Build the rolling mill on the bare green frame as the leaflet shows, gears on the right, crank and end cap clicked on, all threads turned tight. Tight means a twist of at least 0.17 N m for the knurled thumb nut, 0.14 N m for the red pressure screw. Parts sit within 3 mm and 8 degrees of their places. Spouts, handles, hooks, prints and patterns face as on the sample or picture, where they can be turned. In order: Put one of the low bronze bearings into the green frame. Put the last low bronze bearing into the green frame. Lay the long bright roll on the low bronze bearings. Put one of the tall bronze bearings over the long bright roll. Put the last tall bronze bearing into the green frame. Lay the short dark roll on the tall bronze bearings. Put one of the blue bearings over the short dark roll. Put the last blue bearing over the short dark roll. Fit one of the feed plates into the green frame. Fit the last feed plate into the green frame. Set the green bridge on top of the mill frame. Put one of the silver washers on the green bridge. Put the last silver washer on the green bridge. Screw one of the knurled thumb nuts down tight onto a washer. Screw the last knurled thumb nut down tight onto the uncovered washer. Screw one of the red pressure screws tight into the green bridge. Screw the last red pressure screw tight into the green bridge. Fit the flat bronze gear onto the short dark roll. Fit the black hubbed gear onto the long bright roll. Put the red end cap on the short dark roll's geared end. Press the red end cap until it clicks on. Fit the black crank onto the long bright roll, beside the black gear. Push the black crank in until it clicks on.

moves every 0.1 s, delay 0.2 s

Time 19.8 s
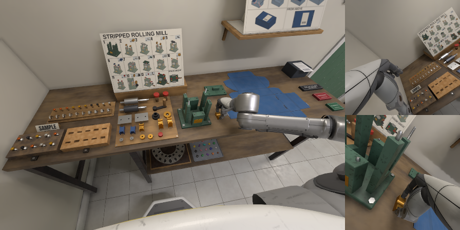C551 R568648368501600501483499599013t515530634i517570635m507549567r489547560e642575291 L360540305500600500516500401104t509510633i525388635m506387635r489387631e347547215 E491551

R500499499t502516496
Rt502516496
Rt502516496
Rt501508498i501492498
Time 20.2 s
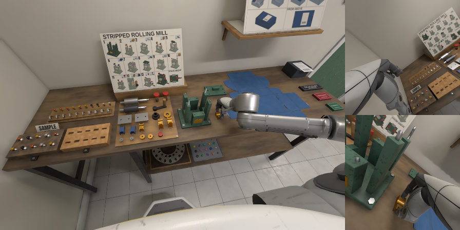C551 R568648368501600501483499599013t515530634i517570635m507549567r489547560e642576291 L360540305500600500516500401104t509510633i525388635m506387635r489387631e347547215 E491551

Rt500500499i500500501
Rt500499500i500501500
hold
Rt500499500i500501499
